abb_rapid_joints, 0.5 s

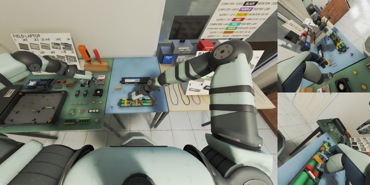R joints 118 11 33 109 -4 -12 -87, 403 16 33, 1 1 -100, -8 100 1, 11, tips 13 27 105, 20 51 105, 5 50 105, -9 36 47. L joints 147 62 30 107 38 -38 -107, 448 277 165, -1 -1 -100, -33 94 0, 24, tips 13 -21 104, 20 -58 105, 5 -57 105, -8 -34 55. Torso joints 690. Base. Head 0 58. Camera 123 2 609, 53 0 -85, 0 -100 0
T_ROB_R: MoveAbsJ [117.9,10.8,33.0,108.9,-3.8,-12.1,-86.8], vmax, fine, tool0;
T_ROB_R: g_MoveTo 11.0;
T_ROB_R: Set_thumb [12.5,27.3,104.8];
T_ROB_R: Set_index [19.8,51.4,104.8];
T_ROB_R: Set_middle [4.9,50.3,105.1];
T_ROB_R: Set_ring [-9.0,35.9,46.8];
T_ROB_L: MoveAbsJ [146.6,61.8,29.7,107.1,38.1,-37.5,-106.7], vmax, fine, tool0;
T_ROB_L: g_MoveTo 24.2;
T_ROB_L: Set_thumb [12.8,-20.8,104.3];
T_ROB_L: Set_index [19.8,-57.7,105.2];
T_ROB_L: Set_middle [5.4,-57.4,105.0];
T_ROB_L: Set_ring [-8.4,-33.8,55.4];
Set_torso [690.1];
Set_base [0.0,0.0,0.0];
Set_head [-0.1,58.1];

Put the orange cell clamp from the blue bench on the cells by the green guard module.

T_ROB_R: MoveAbsJ [117.8,10.7,32.9,108.9,-3.7,-12.1,-86.7], vmax, fine, tool0;
T_ROB_R: g_MoveTo 17.7;
T_ROB_R: Set_thumb [12.5,24.0,103.8];
T_ROB_R: Set_index [19.4,55.9,104.7];
T_ROB_R: Set_middle [4.9,55.1,104.9];
T_ROB_R: Set_ring [-9.1,36.0,46.7];
T_ROB_L: Set_thumb [12.8,-21.5,104.7];
T_ROB_L: Set_index [19.7,-58.0,105.7];
T_ROB_L: Set_middle [5.0,-57.0,105.4];
T_ROB_L: Set_ring [-8.4,-33.7,55.3];
